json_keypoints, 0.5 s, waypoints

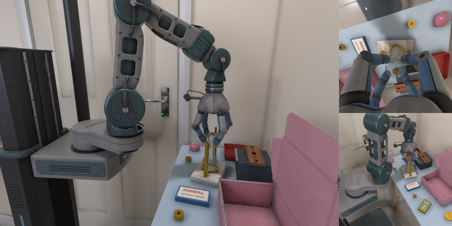R 481 19 148, 0 0 -100, 92 39 0, 43, tips 0 -31 157, 31 0 157, 0 31 157, -31 0 157. Base. Camera 388 -638 406, -8 96 -26, 100 8 0
{"arm": {"points": [480.1, 18.6, 267.5, 451.4, 6.4, 147.4, 509.7, 30.8, 147.6], "thumb": [0.0, -31.3, 156.6], "index": [31.3, 0.0, 157.1], "middle": [0.0, 30.8, 156.7], "ring": [-30.7, 0.0, 157.3]}, "base": [0.0, 0.0, 0.000]}

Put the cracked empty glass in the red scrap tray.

{"arm": {"points": [505.2, 18.4, 320.5, 483.3, 9.0, 200.5, 527.9, 27.7, 200.6], "thumb": [0.0, -22.7, 153.2], "index": [16.0, 0.0, 151.5], "middle": [0.0, 18.2, 151.5], "ring": [-15.0, 0.0, 151.5]}, "base": [-0.1, 0.0, 0.000]}
